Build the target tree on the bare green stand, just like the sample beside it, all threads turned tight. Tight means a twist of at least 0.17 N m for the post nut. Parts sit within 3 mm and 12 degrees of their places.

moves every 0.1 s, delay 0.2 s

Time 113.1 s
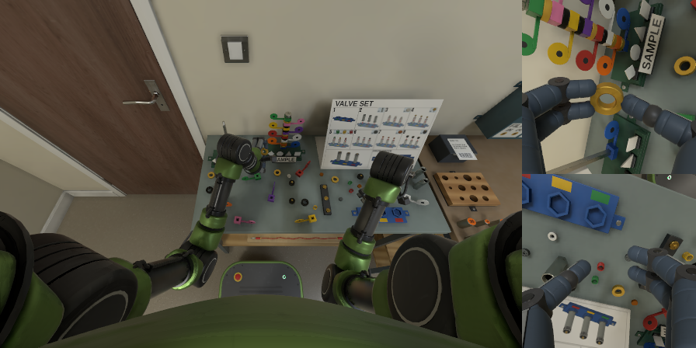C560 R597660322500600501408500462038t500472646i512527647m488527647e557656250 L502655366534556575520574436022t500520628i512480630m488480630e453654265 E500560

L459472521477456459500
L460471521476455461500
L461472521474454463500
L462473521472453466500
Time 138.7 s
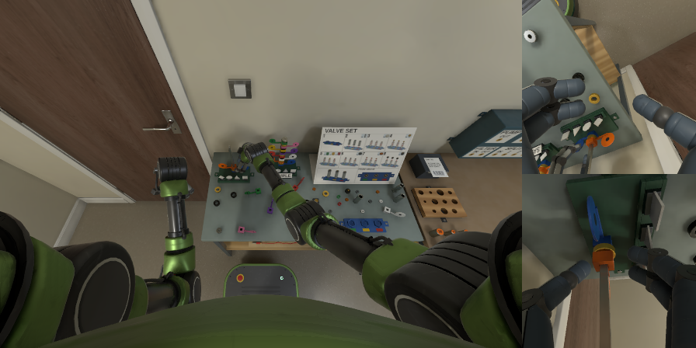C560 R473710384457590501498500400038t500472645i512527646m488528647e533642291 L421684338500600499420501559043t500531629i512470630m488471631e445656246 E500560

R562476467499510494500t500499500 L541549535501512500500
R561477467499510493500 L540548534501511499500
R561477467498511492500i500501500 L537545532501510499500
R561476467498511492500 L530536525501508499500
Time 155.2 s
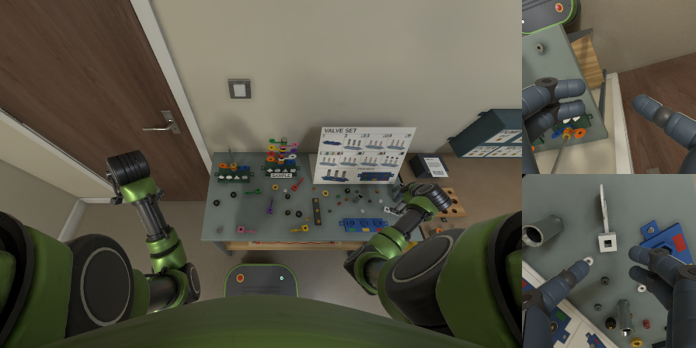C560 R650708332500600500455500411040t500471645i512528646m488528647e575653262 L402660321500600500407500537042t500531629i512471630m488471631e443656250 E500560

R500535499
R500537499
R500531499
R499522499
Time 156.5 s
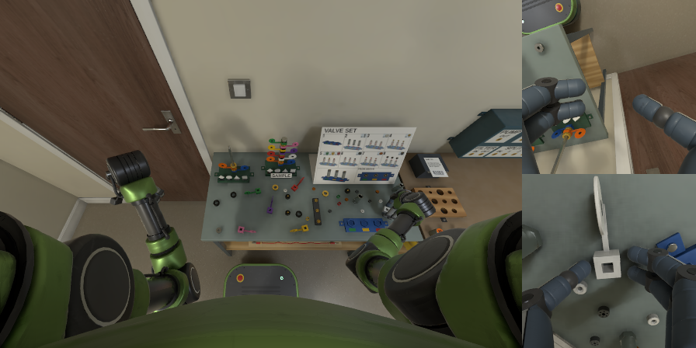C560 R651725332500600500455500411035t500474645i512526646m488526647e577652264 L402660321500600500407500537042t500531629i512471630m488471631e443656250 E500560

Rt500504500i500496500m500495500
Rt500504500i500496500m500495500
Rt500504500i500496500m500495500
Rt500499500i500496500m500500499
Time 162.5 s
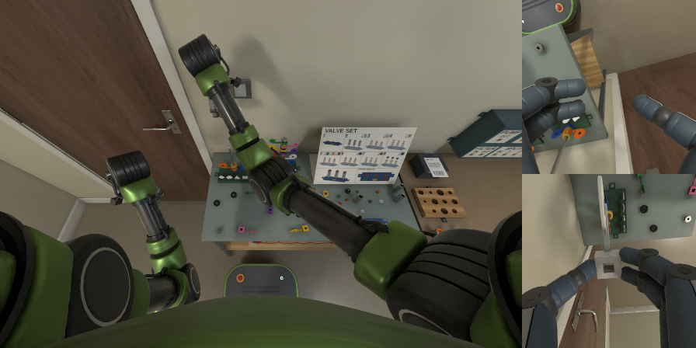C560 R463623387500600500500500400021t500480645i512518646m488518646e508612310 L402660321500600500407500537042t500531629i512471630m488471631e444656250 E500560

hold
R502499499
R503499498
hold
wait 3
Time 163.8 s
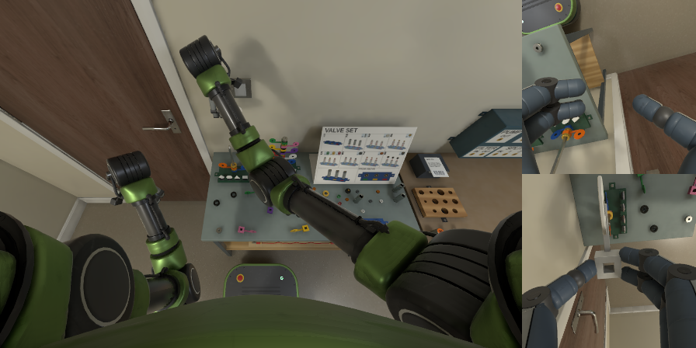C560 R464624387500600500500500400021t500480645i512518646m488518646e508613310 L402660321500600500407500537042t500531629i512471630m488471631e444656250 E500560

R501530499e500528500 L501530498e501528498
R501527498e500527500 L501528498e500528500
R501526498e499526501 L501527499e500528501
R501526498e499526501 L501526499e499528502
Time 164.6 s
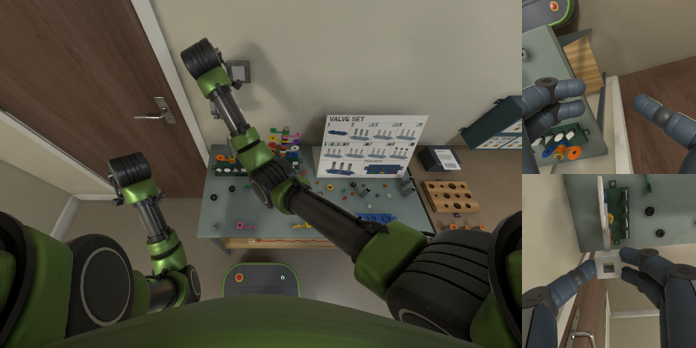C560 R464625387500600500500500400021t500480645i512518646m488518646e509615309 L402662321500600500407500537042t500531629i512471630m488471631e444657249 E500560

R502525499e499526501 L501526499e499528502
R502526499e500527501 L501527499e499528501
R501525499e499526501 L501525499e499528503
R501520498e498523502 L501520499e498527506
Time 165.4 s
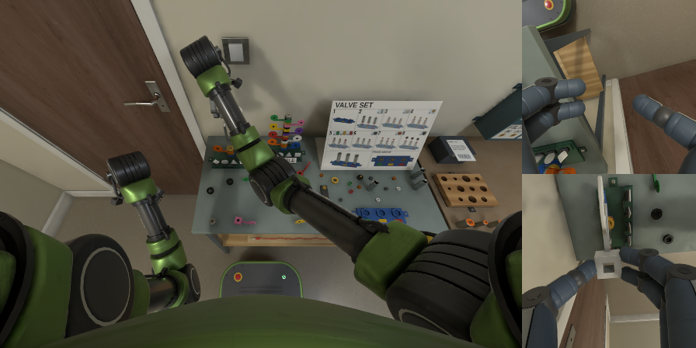C560 R464624387500600500500500400021t500480645i512518646m488518646e508613309 L402660321500600500407500537042t500531629i512471630m488471631e444656250 E500560

R501507499500499499500
R502515500500498499500
R502521501
R502522501500498500500i500491497m500485494
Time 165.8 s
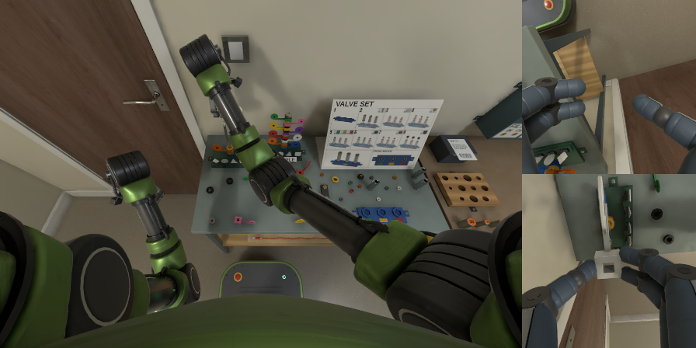C560 R464624387500600500500500400021t500480645i512518646m488518646e508613310 L402660321500600500407500537042t500531629i512471630m488471631e444656250 E500560

R502523500 L501499499
R501524499
R501525498
R501525498500499501500
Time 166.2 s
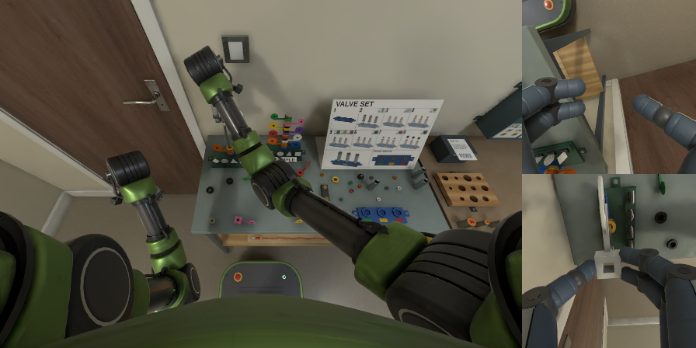C560 R464631387501600500502500400021t500480645i512518646m488518646e510616308 L402660321500600500407500537042t500531629i512471630m488471631e444656250 E500560

R502526499500499506500
R503527499500499513500
R505528499500500519500
R505528499500500523500
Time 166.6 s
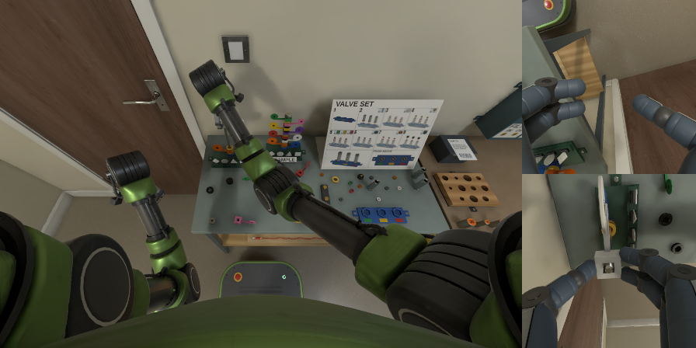C560 R464639387499600500503500400021t500480645i512518646m488517646e512620306 L402660321500600500407500537042t500531629i512471630m488471631e444656250 E500560

R505527499500500525500
R505529500499500525500
R505532500499500521500
R504534499499500516500
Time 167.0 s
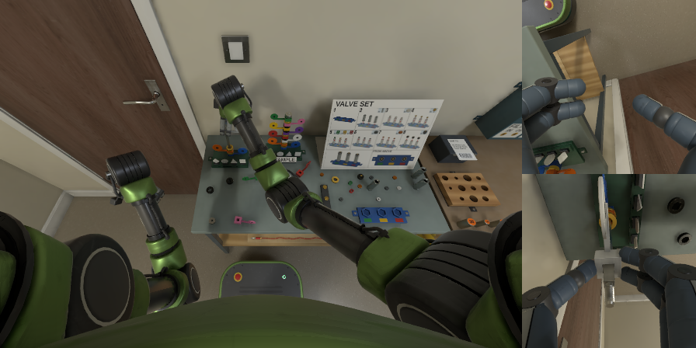C560 R464648387477597500503500400021t500480645i512518646m488517646e520629303 L402660321500600500407500537042t500531629i512471630m488471631e444656250 E500560

R503536499
R502537499
R502536500
R502534500
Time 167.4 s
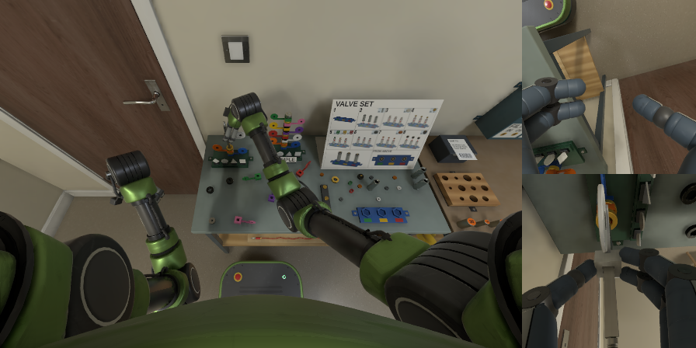C560 R465658387458591499504500400021t500480645i512519646m488517646e528635298 L402660321500600500407500537042t500531629i512471630m488471631e443656250 E500560

R502528500
R502521499
R502513499
hold
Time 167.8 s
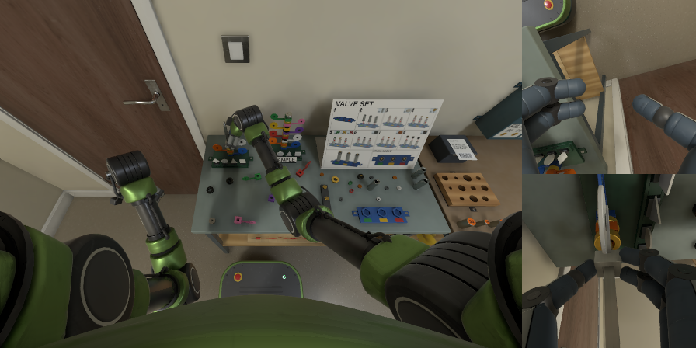C560 R465669387457590498504500400021t500480645i512519646m488518646e529638296 L402660321500600500407500537042t500531629i512471630m488471631e444656250 E500560

hold
hold
R502501500t500510497i500493498m500489496 L507500502500502500500
Rt500503499i500498500m500496499 L515502506500505500500
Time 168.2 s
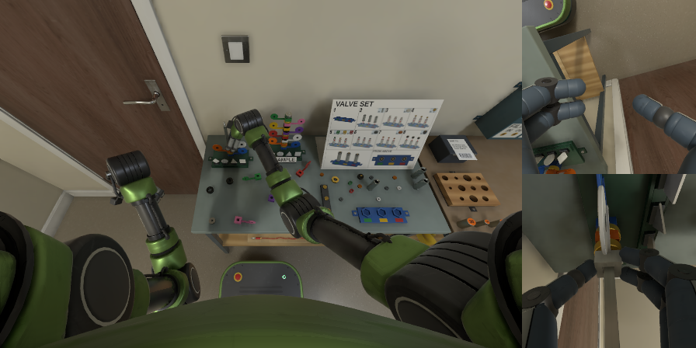C560 R465672387457590499504500400021t500480645i512519646m488517646e530638295 L402660321500600500407500537042t500531629i512471630m488471631e444656250 E500560

R503499500t500499500i500501500m500501500 L529505513500510500500
R504497499t500498500i500502500m500502500 L542508519500514500500
R506491499t500497500i500503500m500503500 L552511524500517500500
R510484498t500496500i500504500m500504500 L558513526500519500500
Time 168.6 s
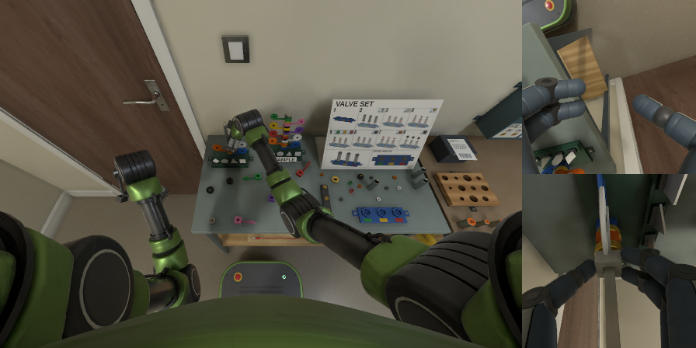C560 R465672387457590498504500400024t500479645i512520646m488519647e530638295 L407661324500600500410500543042t500531629i512471630m488471631e444656250 E500560

R520473495501502500500t500494500i500506500m500507500 L561514527501520500500
R531465490500504499500i500504500 L562514527501521499500
R543463483500506497500 L562514528501520499500
R552467476500508495500 L562514528500519499500
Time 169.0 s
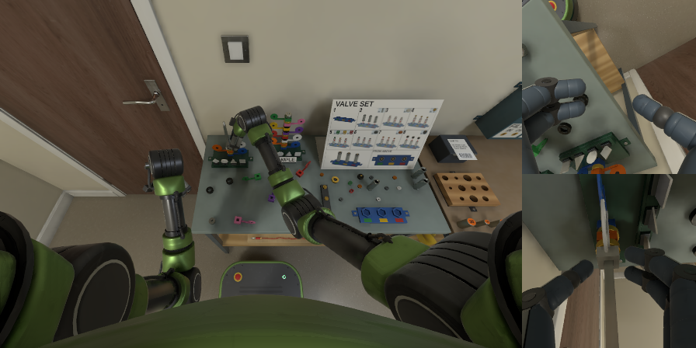C560 R469667387457590499502500400034t500474645i512525646m488524647e531639295 L425666332499600499421500561042t500531629i512471630m488471631e445656249 E500560

R557476470499509493500i500501501 L563514529500518500500
R559484466499510491500 L562514529500517499500
R561491464499511491500 L560514527501516499500
R562495462498511491500 L555513525501514499500
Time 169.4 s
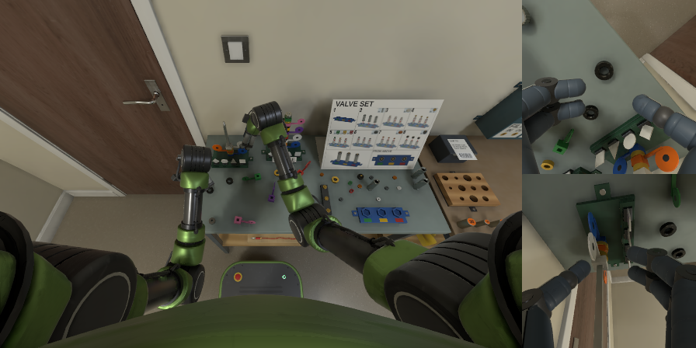C560 R485657380462592503494501400038t500472645i512527646m488527647e536643290 L445670342499600499436500577042t500531629i512471630m488471631e446656253 E500560

R562497463498512492500 L545510520501511499500
R562498463498512492500 L532507514501507499500
R563499464498513492500 L519504508
R563499464498514493500 L508502503500502500500
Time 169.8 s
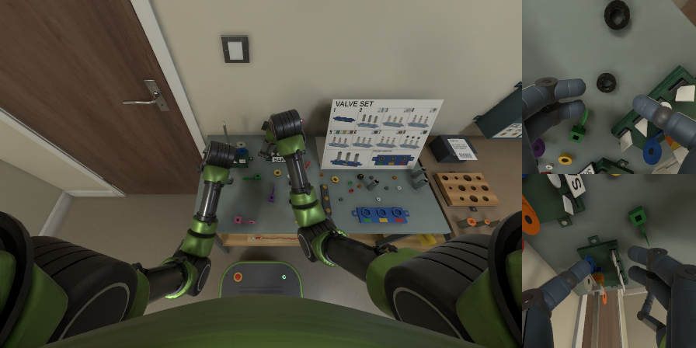C560 R508655367472596507479501402038t500472645i512527647m488527647e544650278 L463675351500600500449500586042t500531629i512471630m488471631e449655260 E500560

R563499465497515493500 L503500500500501500500
R563499466497515494500
R563499466497516494500
R564499466497517494500
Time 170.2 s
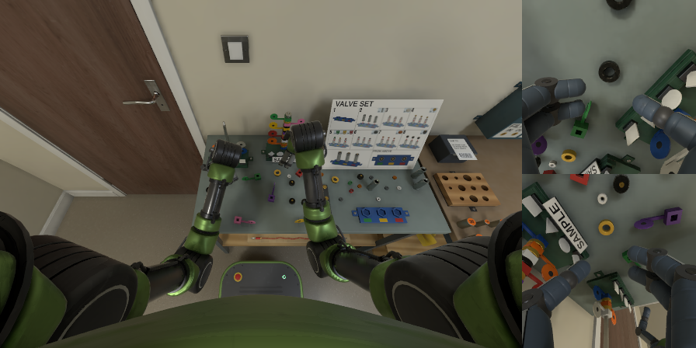C560 R526655357479598508466501406038t500472645i512527647m488527647e548653271 L465675352500600500450500587042t500531629i512471630m488471631e450655261 E500560

R564499466497518495500
R564499467497519495500
R564499467497520495500
R564500467497521495500
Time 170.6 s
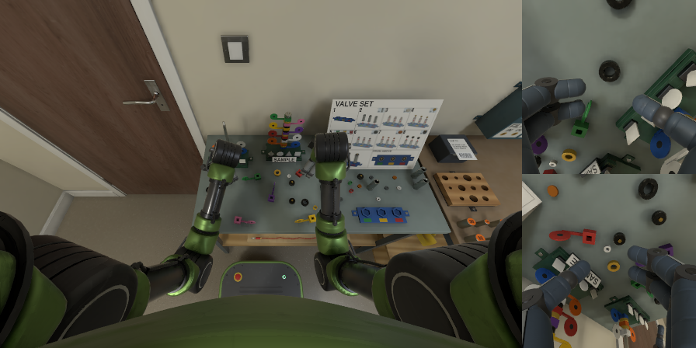C560 R547655347486599509449500414038t500472645i512527647m488527647e553655262 L465675352500600500450500587042t500531629i512471630m488471631e450655261 E500560

R564500468496522495500
R564501468496523496500
R563502468495524496500
R562503469495524496500
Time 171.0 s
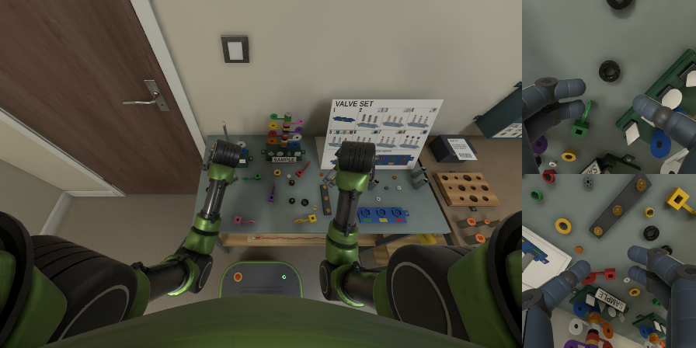C560 R568655337493599508430500429038t500472645i512527647m488527647e556656255 L465675352500600500450500587042t500531629i512471630m488471631e450655262 E500560

R558505471495524496500
R554507473495522496500
R542510479496517497500
R529511485497512498500
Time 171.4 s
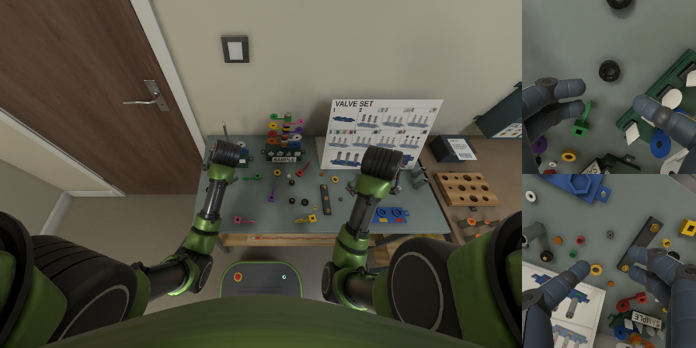C560 R587656327498600504414500449038t500472645i512527647m488527647e557656253 L465675352500600500450500587042t500531629i512471630m488471631e450655262 E500560

R515508492
R507504496499503499500
R502501498499501499500 L499500499
hold
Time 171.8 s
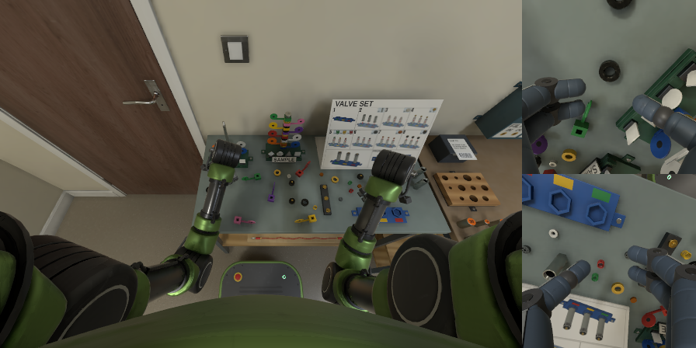C560 R597659323500600501408500461038t500472645i512527647m488527647e557656251 L465675352500600500450500587042t500531629i512471630m488471631e450655262 E500560

hold
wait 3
R498499500
hold
hold
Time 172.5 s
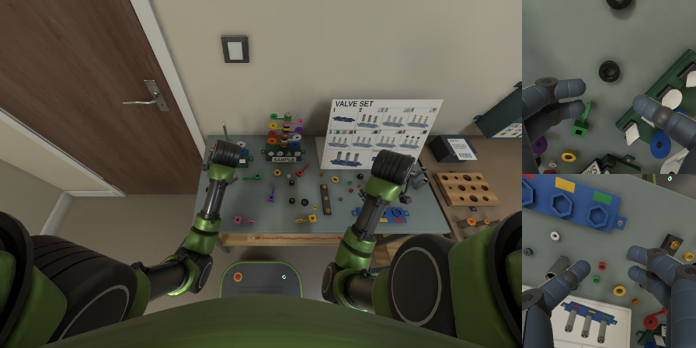C560 R597660323500600500408500462038t500472645i512527647m488527647e557656251 L465676352500600500450500587042t500531629i512471630m488471631e450655261 E500560

hold
hold
L500504499
L499509500
L499520500
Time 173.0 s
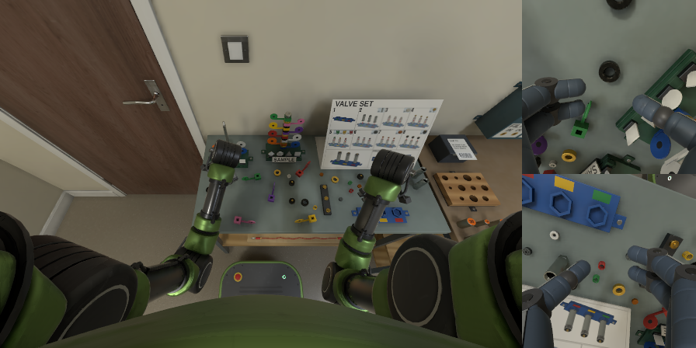C560 R597659323500600500408500462038t500472645i512527647m488527647e557656251 L465676352500600500450500587042t500531629i512471630m488471631e450655261 E500560

L499529500
L499536499
L499537499
L499530499
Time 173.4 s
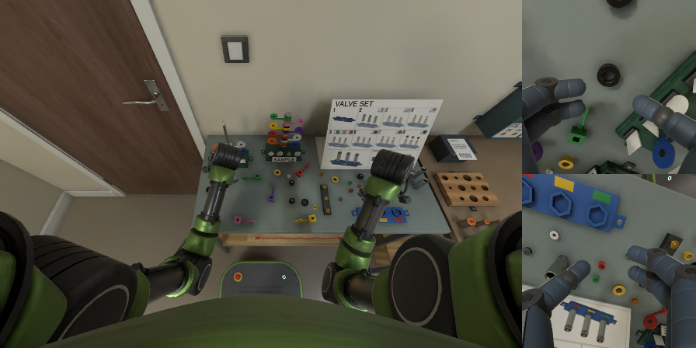C560 R597659323500600500408500462038t500472645i512527647m488527647e557656251 L465681352500600500450500587042t500531629i512471630m488471631e449655260 E500560

L500522499
L500512499
hold
hold
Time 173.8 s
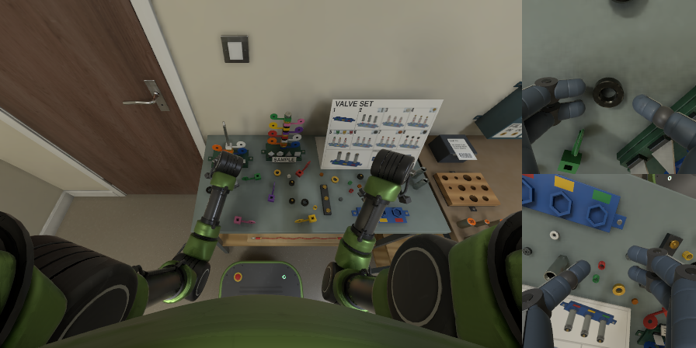C560 R597659323500600500408500462038t500472645i512527647m488527647e557656252 L465691352500600500450500587042t500531629i512471630m488471631e448655257 E500560

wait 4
L500499500
hold
hold
L500500500t500495500i500504500m500505500
hold
L500501499i500504500m500505500
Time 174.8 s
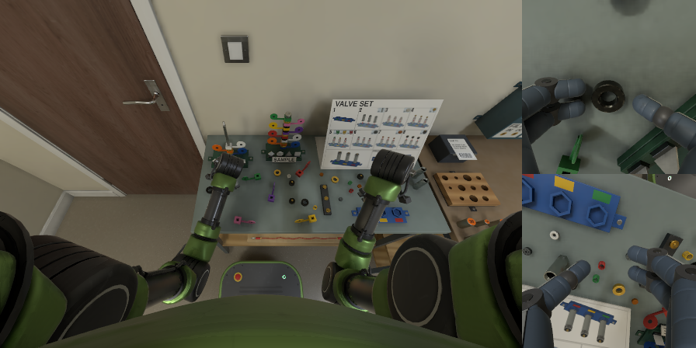C560 R597659323500600500408500462038t500472645i512527647m488527647e557656252 L465693352500600500450500587042t500531629i512471630m488471631e448656257 E500560

Lt500495500i500504500m500505500
L499500499t500495500i500504500m500505500
Li500504500m500505500
Lt500496500i500504500m500505500
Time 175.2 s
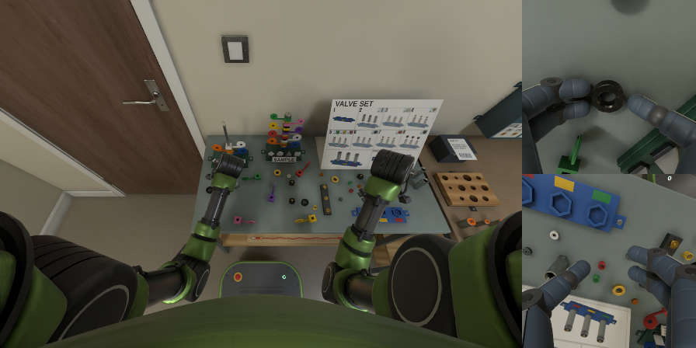C560 R597659323500600500408500462038t500472645i512527647m488527647e557656251 L465693352500600500450500587032t500525629i512475630m488476631e448656257 E500560

Lt500496500i500504500m500505500
Lt500499500i500500501m500501500
Lt500497498i500502499m500502498
L500500499t500494496i500504498m500504497
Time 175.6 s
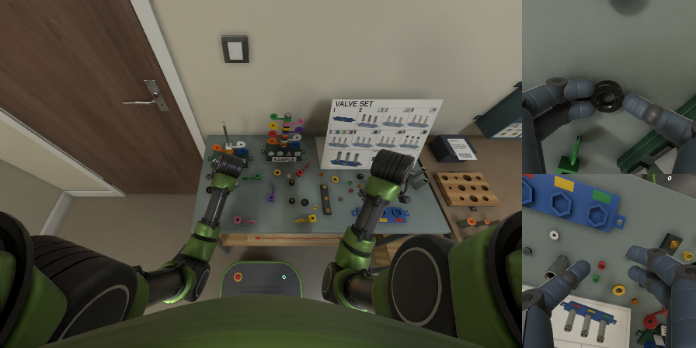C560 R597659323500600500408500462038t500472645i512527647m488527647e557656252 L465693352500600500450500587024t500521629i512479630m488481631e448656257 E500560

Lt500492495i500506497m500506497
Lt500493496
Lt500493497i500506498m500507497
hold
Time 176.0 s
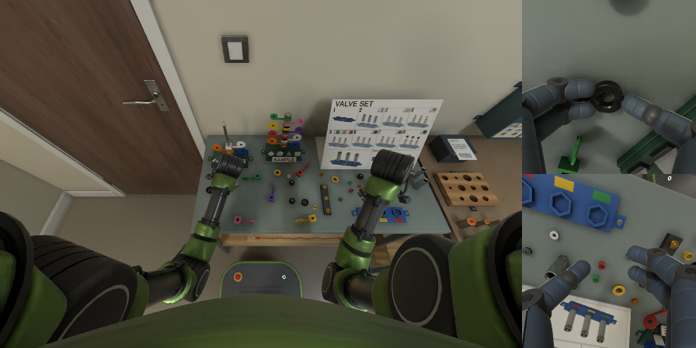C560 R597659323500600500408500462038t500472645i512527647m488527647e557656251 L465693352500600500450500587023t500520628i512479630m488481630e448655257 E500560

L500498499
L500492499t500494498
L500483499
L500469500
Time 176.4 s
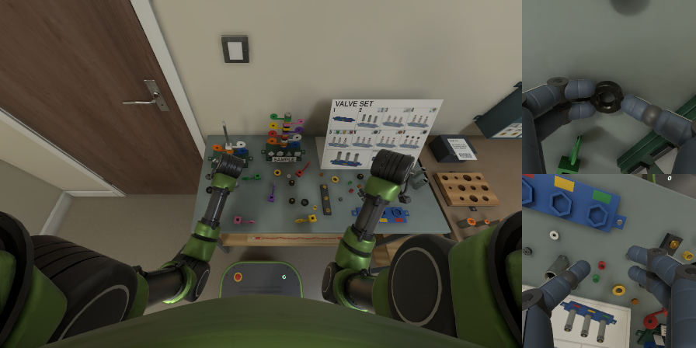C560 R597659323500600500408500462038t500472645i512527647m488527647e557656251 L465693352500600500450500587022t500519628i512479630m488481630e448655257 E500560

L499456500
L499445502
L499438503
L500434505
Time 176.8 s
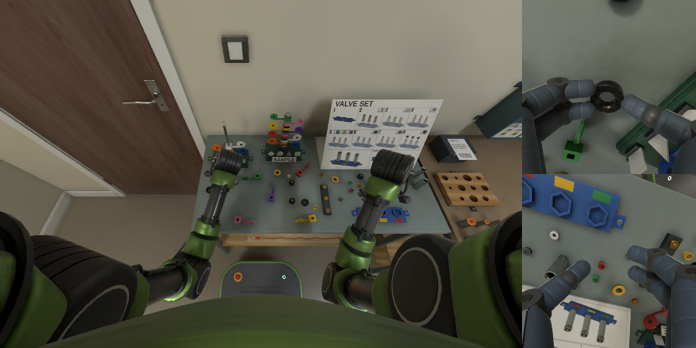C560 R597659323500600500408500462038t500472645i512527647m488527647e557656251 L465685352500600500450500587022t500520628i512480630m488481630e449655259 E500560

L500433508
L499434513500501500500
L499437520500503500500
L498444532500504500500
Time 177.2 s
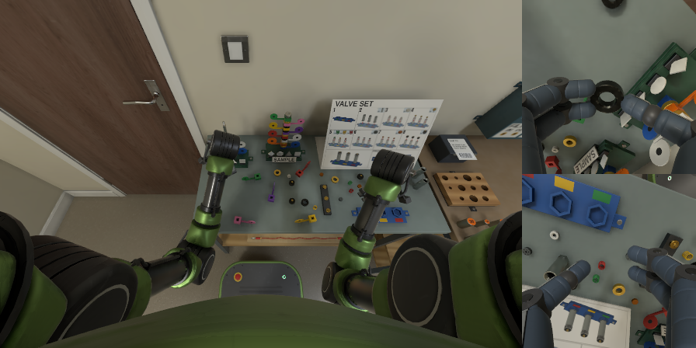C560 R597659323500600500408500462038t500472645i512527647m488527647e557656251 L465665354500600500450500587022t500520628i512480630m488481630e452653268 E500560

L498451542500506500500
L497457550500507500500
L498460554500508500500
L497465554500508500500
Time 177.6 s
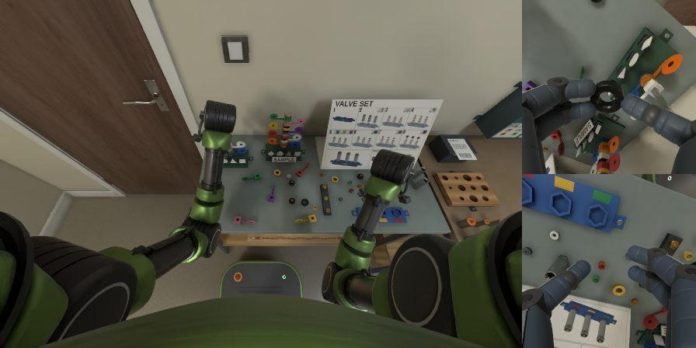C560 R597659323500600500408500462038t500472645i512527647m488527647e557656251 L465646363500600500453500588022t500520628i512480630m488481630e456647285 E500560

L498471550500508500500t500494498i500507497
L498484538501506500500
L498497524501505500500
L499503512
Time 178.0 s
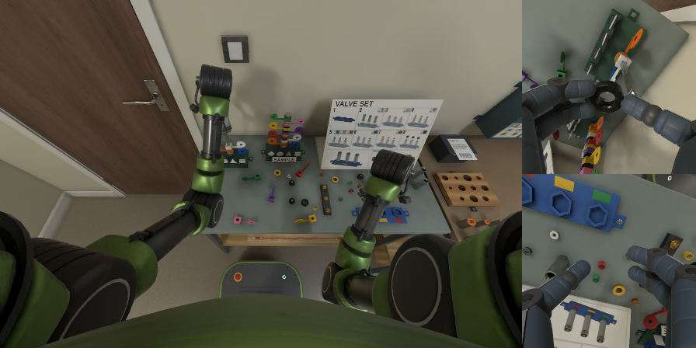C560 R597659323500600500408500462038t500472645i512527647m488527647e557656251 L464634382500600499462501593022t500520628i512480630m488481630e457634305 E500560

hold
hold
hold
hold
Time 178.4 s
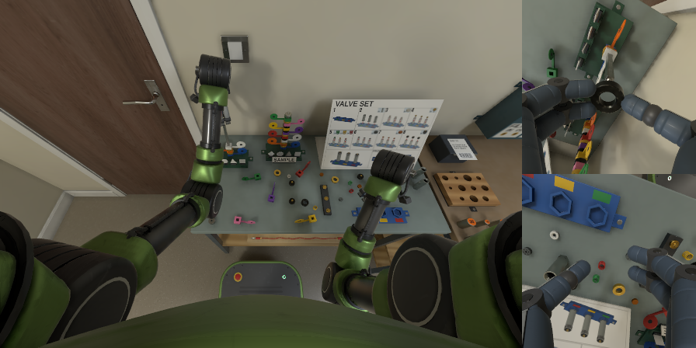C560 R597659323500600500408500462038t500472645i512527647m488527647e557656251 L464634387500600500466500594022t500520629i512480630m488481630e457633306 E500560

L499503499
L499507499
L499513499
L499518499
L499522499
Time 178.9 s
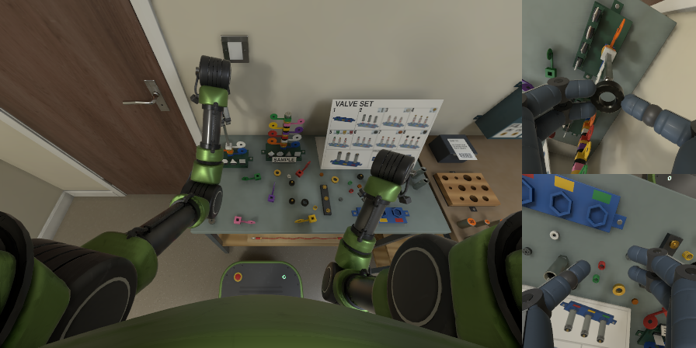C560 R597659323500600500408500462038t500472645i512527647m488527647e557656251 L464635387500600500466500594022t500520629i512480630m488481630e457634305 E500560

L499524499501500498500
L500524499503500492500
L500525499505500486500
L499523499507500481500
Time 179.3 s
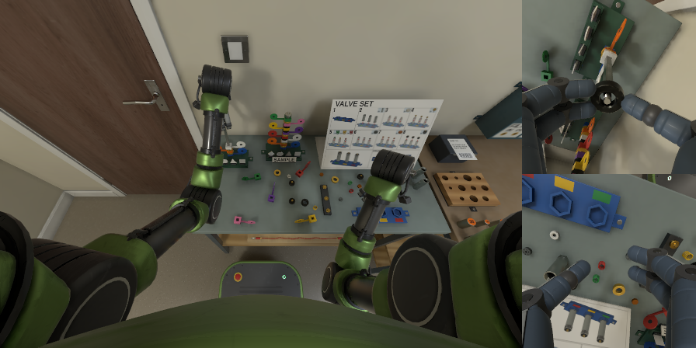C560 R597659323500600500408500462038t500472645i512527647m488527647e557656251 L464643387501600500466500594022t500520629i512480630m488481630e455637301 E500560

L499523499508500478500
L499523499509500477500
L499523499509500477500
R500500499 L500524499508500478500
